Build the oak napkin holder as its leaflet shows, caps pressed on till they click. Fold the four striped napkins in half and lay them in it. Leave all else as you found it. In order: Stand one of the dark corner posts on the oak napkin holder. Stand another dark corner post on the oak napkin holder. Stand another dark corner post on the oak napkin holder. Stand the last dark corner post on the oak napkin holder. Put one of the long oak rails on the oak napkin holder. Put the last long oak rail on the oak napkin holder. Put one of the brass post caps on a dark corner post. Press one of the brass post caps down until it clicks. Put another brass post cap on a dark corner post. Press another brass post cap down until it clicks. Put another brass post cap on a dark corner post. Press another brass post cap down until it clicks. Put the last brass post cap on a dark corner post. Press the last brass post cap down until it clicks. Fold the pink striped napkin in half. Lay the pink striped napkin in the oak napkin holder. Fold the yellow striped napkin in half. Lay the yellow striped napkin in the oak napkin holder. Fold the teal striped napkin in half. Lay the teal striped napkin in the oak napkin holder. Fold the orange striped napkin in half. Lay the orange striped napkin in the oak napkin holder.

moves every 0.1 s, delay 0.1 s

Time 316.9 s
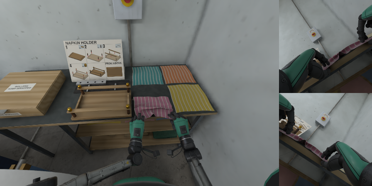C547 R547648339482550585490414549007t516535625i525556627m506558626r490540566l479539560e562605215 L502648336507553585495585448010t515469624i524445626m506442625r490459566l479461560e432603248 E496544

R500499498t500505500i499497499m500494500 L501498498t500496500i500507499m500505500
Rt500506500m500494500 Lt500495500m500505500
Rt501508499m500493499 Lt500495500i500504499m500505500
Rt501509499m500493499 Lt500494500m500505500
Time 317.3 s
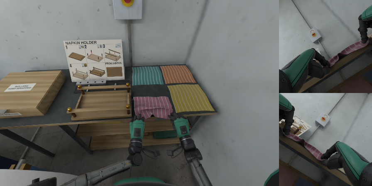C547 R548648339482550585490414549000t514538626i524551626m506553627r490540566l479539560e562605214 L502647336507553585495585448000t515465625i524451625m506448626r490459566l479461560e432603247 E496544

Rt501508497i499495498m500495497 Lt500493500m500505500
Rt502517494i498491497m499491495r500500498l500500498 Lt500493499
Rt503525490i497487495m498487492r500500497 Lt500492499
Rt503528489i496487495m498486493l501500497 Lt501492498i499503499m500505497
